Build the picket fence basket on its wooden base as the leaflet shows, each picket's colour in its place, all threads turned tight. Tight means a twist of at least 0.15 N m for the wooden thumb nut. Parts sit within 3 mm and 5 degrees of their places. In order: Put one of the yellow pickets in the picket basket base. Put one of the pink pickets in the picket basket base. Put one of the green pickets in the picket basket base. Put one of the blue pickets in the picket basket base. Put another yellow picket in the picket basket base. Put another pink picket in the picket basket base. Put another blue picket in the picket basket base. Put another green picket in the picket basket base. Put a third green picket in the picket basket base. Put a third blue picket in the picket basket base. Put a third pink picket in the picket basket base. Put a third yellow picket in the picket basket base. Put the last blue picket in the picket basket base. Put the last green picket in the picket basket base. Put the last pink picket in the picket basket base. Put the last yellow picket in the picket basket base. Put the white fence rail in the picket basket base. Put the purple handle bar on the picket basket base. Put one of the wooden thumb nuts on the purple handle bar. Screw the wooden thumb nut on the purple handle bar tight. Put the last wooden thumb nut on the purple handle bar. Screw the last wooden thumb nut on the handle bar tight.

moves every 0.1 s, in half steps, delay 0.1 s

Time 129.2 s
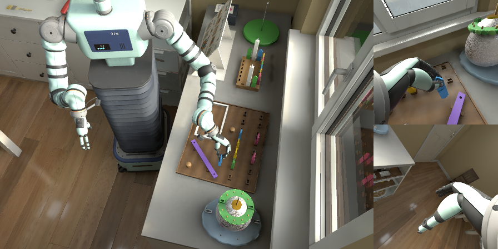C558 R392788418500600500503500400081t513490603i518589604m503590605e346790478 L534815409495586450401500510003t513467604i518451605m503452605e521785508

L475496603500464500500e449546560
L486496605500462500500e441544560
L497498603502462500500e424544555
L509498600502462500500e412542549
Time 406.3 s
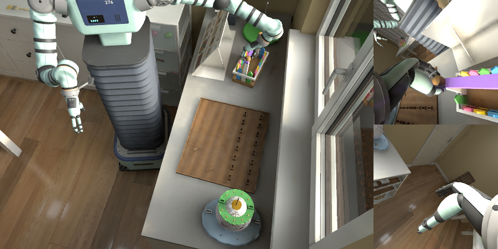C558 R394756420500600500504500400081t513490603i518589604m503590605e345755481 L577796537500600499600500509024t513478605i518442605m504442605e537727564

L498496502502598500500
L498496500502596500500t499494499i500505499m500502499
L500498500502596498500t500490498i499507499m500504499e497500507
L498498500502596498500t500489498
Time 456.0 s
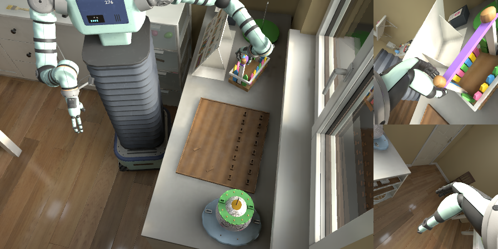C558 R394756420500600500504500400081t513490603i518589604m503590605e345755481 L571796532500600500571500429037t513485604i517436605m503436605e540724561

L496496503500438500500
L496496503500464500500
hold
hold
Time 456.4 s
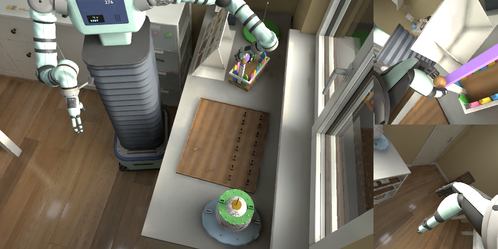C558 R394756420500600500504500400081t513490603i518589604m503590605e345755481 L571796532500600500592500460037t513485604i517436605m503436605e540722561

L498498500t500497500i500503500m500503500
L500498502500502500500t500495500i500505500m500505500
Li500505500m500505500
L498496502500502500500t500496500i500505500m500505500
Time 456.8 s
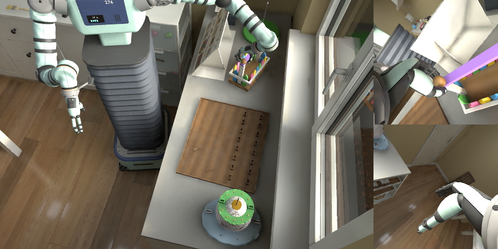C558 R394756420500600500504500400081t513490603i518589604m503590605e345755481 L571796532500600500591500459030t513482605i517440605m503439605e541723561

L496496503500504500500t500496500i500501500m500505500
L498496500t500496500m500500499
L498498500500502500500t499500500i500502500m500501500
L498498500500508500500t500490498i500509498m500505499
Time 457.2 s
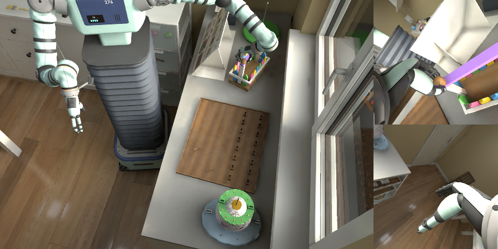C558 R393756420500600500504500400081t513490603i518589604m503590605e345755481 L571796532500600500590500457026t513479605i518441606m503441605e541722561

L498496500500532498500t501480493i500516495m500509497
L500496500500556498500t502476491i499518494m500510496e498510498
L500496500500566500500t501480493i499515495m501508497
L498496500500562500500t500478492i499516495m501509497
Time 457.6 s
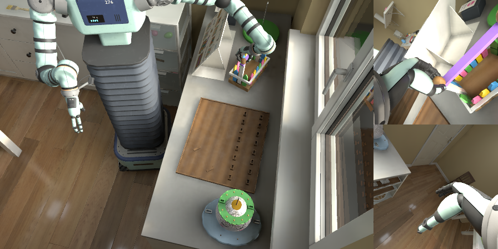C558 R394756420500600500504500400081t513490603i518589604m503590605e345755481 L571796532500600500574500432020t516476604i518443605m502443605e540723561

L498496498500538500500t498476491i500518494m502510497
Lt497475489m501510496
Lt496476490
Lt495476490i498516494m501511496
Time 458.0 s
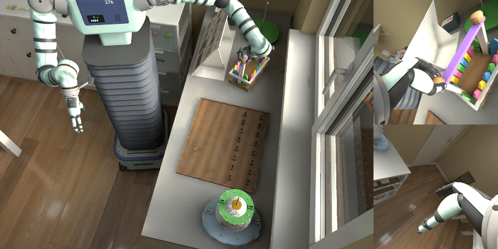C558 R394756420500600500504500400081t513490603i518589604m503590605e345755481 L572796532500600500556500417018t518475604i519446605m503443605e540724562

Lt497482493i498512496m501508497
Lt498494498i499504499m501503499
Lt500501500i500499500m500499500
Lt500501500m500499500
Lt500501500i500499500m500498500
Lt499502500i500498500m500498500
Lt498506500i500495500m500495500
Lt496508500i499493500m501495500
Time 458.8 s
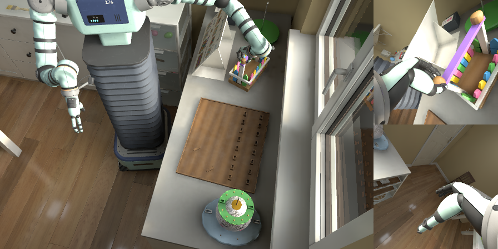C558 R394756420500600500504500400081t513490603i518589604m503590605e345755481 L571796532500600500556500417025t518478604i520442605m502440605e540724562

Lm501497500
L498496502t497503500i499498500
Lt498501501i499500500
hold
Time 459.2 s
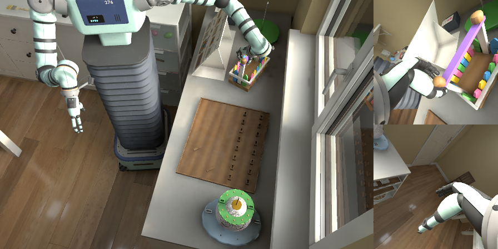C558 R394756420500600500504500400081t513490603i518589604m503590605e345755481 L571796532500600500556500417036t515485604i518436605m503436605e540724562

Lt499500500
Lt499500500
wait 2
L498496500500502500500t500495500i500505500m500505500
L496496499
L496496499500502500500t500495500i500505500m500505500
Lt500495500i500505500m500505500
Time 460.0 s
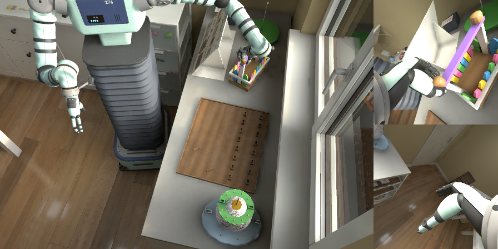C558 R394756420500600500504500400081t513490603i518589604m503590605e345755481 L571796532500600500555500417030t513482605i518440605m503439605e540724562

L498496500500502498500t499495500i500501500m500505500
L498496500500504498500t499495500m500501500
L500498500t500494499i500506499m500503499
L500498500500506500500t501483494i499514496m500506497
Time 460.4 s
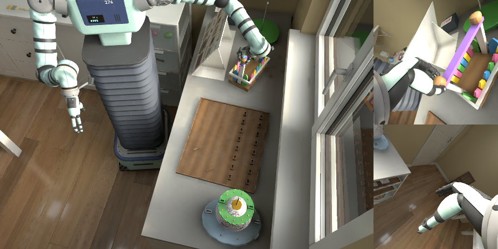C558 R394756420500600500504500400081t513490603i518589604m503590605e345755481 L571796532501600500554500416025t513479605i518441606m503442606e539724562

L498498500500530500500t503474489i499520493m501511495
L498498500500556500500t503473488i499521492m501511495e487518515
L498496500500566500500i499520493
L498496500500562500500t498481493i499515495m501508497
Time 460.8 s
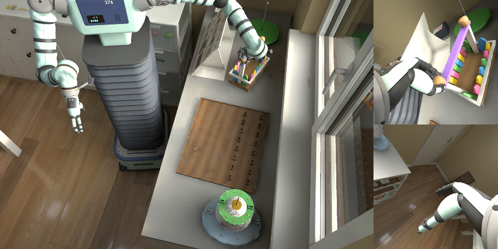C558 R394756420500600500504500400081t513490603i518589604m503590605e345755481 L571796532500600500533500406020t516476604i518443605m503443605e538726564

L498496500500538500500t496481493i499516495
L498494498500514500500t495478491i499517494m501509497
L496496499t495475489i499517494m501511496
hold
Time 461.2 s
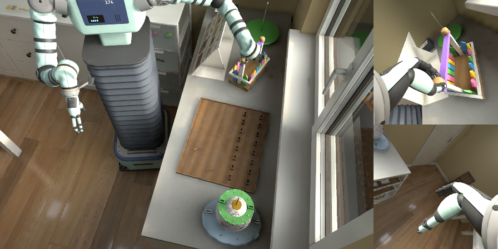C558 R394756420500600500504500400081t513490603i518589604m503590605e345755481 L572796532500600500503500400019t518475604i517445605m503443605e535728567

Lt497481493i500513496m501508497
Lt498494498i500504499m500503499
Lt500501500i500499500m500499500
Lt500501500i500499500m500499500
Lt500502500i500499500m500498500
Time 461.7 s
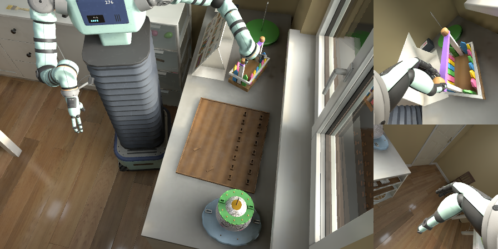C558 R394756420500600500504500400081t513490603i518589604m503590605e345755481 L571796532500600500503500400022t519476604i517443605m503442605e535728567

Lt499502500i500498500m500498500
Lt498507500i500495500m500494500
Lt496508500i500493500
Lt496506500i500495500m501498500
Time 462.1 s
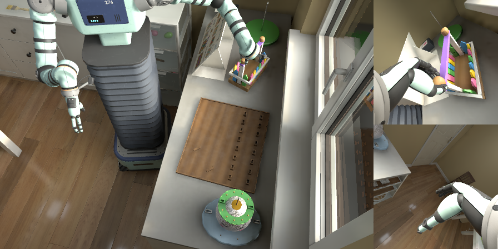C558 R394756420500600500504500400081t513490603i518589604m503590605e345755481 L571796532500600500503500400030t518481604i518439605m503437605e535728567

Lt496503500i500498500
hold
hold
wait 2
L496496501500496500500
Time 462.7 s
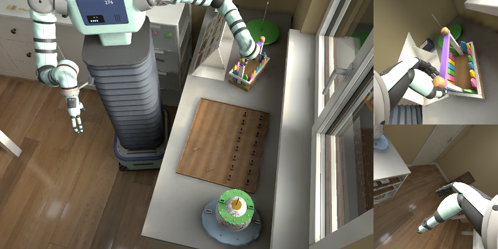C558 R394756420500600500504500400081t513490603i518589604m503590605e345755481 L571796532500600500503500400036t513485604i518436605m504437605e535728567

L496496501500490500500
L496496501500468498500e507496486
L498496500500446498500
L498496500500438500500
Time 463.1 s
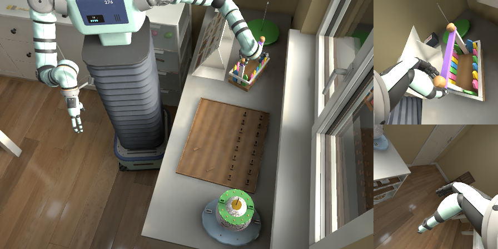C558 R394756420500600500504500400081t513490603i518589604m503590605e345755481 L571796532500600500515500401036t513485604i518436605m504437605e536728566

L498498502500436500500
L498496502500436500500
L498496502500438500500
L496496503500438500500
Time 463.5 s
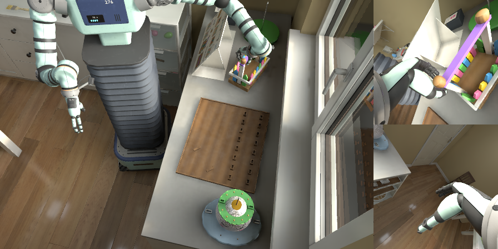C558 R394756420500600500504500400081t513490603i518589604m503590605e345755481 L571796532501600500565500424036t513485604i518436605m504437605e540724562

L496496501498440500500
L498496500498464500500
L498496502500490500500
hold
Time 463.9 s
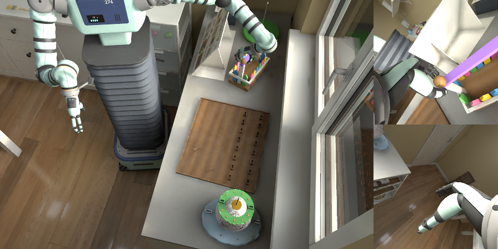C558 R394756420500600500504500400081t513490603i518589604m503590605e345755481 L571796532500600500587500451036t513485604i518436605m504437605e540723561

hold
Lt500497500i500503500m500502500
L498498502500502500500t500495500i500505500m500505500
hold
L498496502500502500500t499496500i500505500m500505500
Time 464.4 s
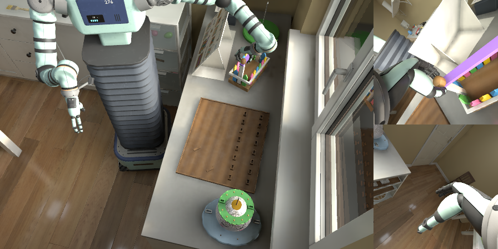C558 R394756420500600500504500400081t513490603i518589604m503590605e345755481 L571796532500600500587500450030t513482604i518439605m504440605e540723561

L498496500t499497500i500505500m500505500
L498496500500502500500i500505500m500499500
L498498500500504500500t500497501i500499500m500499500
L500498500500508500500t501491498i500507498m500504498
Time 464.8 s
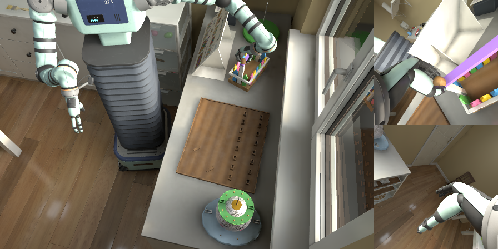C558 R393756420500600500504500400081t513490603i518589604m503590605e345755481 L571796532500600500586500449025t513480604i518442606m504441606e540723561

L500500500500530500500t502481494i500514495m500509497e496512499
L498500500500556498500t502481493
L498498498500566498500t501481494i499515496
L498498498500564500500t499479492i498516495m501509497
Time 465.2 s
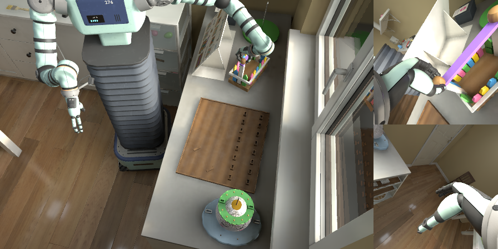C558 R394756420500600500504500400081t513490603i518589604m503590605e345755481 L571796532500600500572500430021t515477604i519444605m503443605e540724561

L498498500500538500500t497477491i498518494m501510497
L498498500500512500500t496476490i499519493
Lt495477490
Li500517494m501510496
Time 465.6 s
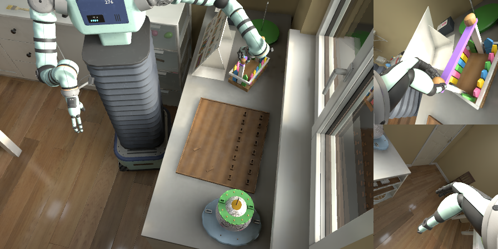C558 R394756420500600500504500400081t513490603i518589604m503590605e345755481 L571796532500600500548500412019t517475604i517445605m503443605e539725563

L498496498
hold
L496496499t495477491i500516494
hold
Lt497481493i500513496m500509497
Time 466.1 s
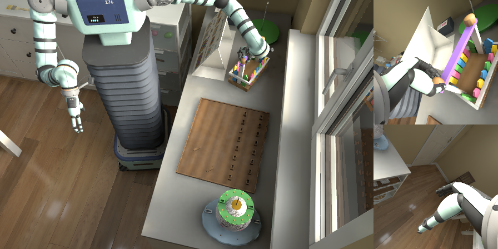C558 R394756420500600500504500400081t513490603i518589604m503590605e345755481 L571796532500600500548500412018t516475603i518446605m504443605e539725563

Lt498492498i499505499m500504499
L495496497t501500500i499499500m501500500
Lt501501500i499498500m500499500
Lt500501500i499498500m500498500
L496498499500500500500t500502500i499498500m500498500
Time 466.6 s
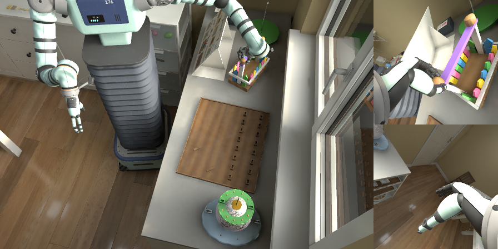C558 R394756420500600500504500400081t513490603i518589604m503590605e345755481 L571796532500600500548500412022t517477604i518444605m504441605e539725563

Lt499505500i500496500m500496500
Lt497508500i500494500m500495500
Li500493500m500497500
L498496500t497504501i500496500
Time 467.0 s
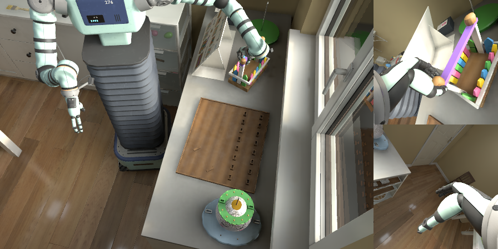C558 R394756420500600500504500400081t513490603i518589604m503590605e345755481 L571796532500600500548500412031t516481604i517440605m503437606e539725562

Li500499500
hold
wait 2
L496494499500502500500t499494500i500504500m500505500
L496492499i500505500m500506500
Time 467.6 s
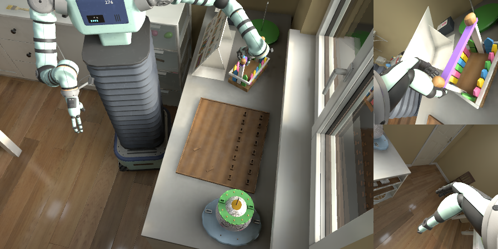C558 R394756420500600500504500400081t513490603i518589604m503590605e345755481 L571796532500600500547500412037t513485605i517436605m503436606e539725562

L496494499500502500500t500494500
Lt500495500i500505500m500506500
L498496500500502500500t500495500i501500500m500501500
Lt500499500i500501500m500502500
